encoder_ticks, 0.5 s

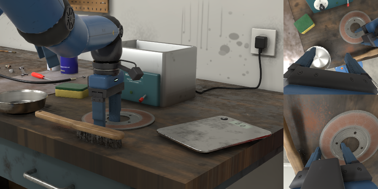R joints -25 44 43 0 -87 -81, 619 36 12, 0 0 -100, 96 27 0, 67. L joints 2 22 106 4 -111 154, 590 220 155, 30 -5 -95, -42 -90 -8, 94. Torso joints 762. Camera -160 -723 352, 75 62 -24, 64 -77 1
1763,2550,2534,2048,1060,1129,67,2071,2300,3253,2091,788,3799,94,762

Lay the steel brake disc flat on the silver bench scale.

1763,2539,2626,2048,979,1130,57,2072,2299,3255,2091,787,3799,94,762
